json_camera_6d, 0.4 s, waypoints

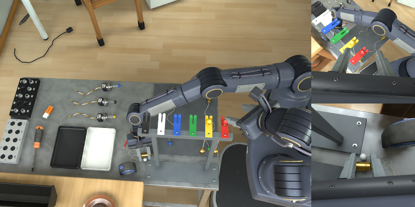R -47 226 1399, 13 83 55, -98 18 -4, 27. L 232 30 931, -35 -9 93, 79 -56 24, 50. Camera 1370, -5 -46 -89
{"right": {"position": [-0.047, 0.226, 1.399], "rotation": [0.134, 0.531, -0.837, -0.983, 0.180, -0.043], "gripper": 0.027}, "left": {"position": [0.232, 0.030, 0.931], "rotation": [-0.501, -0.822, -0.272, 0.790, -0.562, 0.244], "gripper": 0.050}}

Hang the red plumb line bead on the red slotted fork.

{"right": {"position": [-0.045, 0.232, 1.405], "rotation": [0.134, 0.531, -0.837, -0.983, 0.180, -0.043], "gripper": 0.027}, "left": {"position": [0.232, 0.030, 0.931], "rotation": [-0.500, -0.822, -0.272, 0.790, -0.562, 0.246], "gripper": 0.050}}
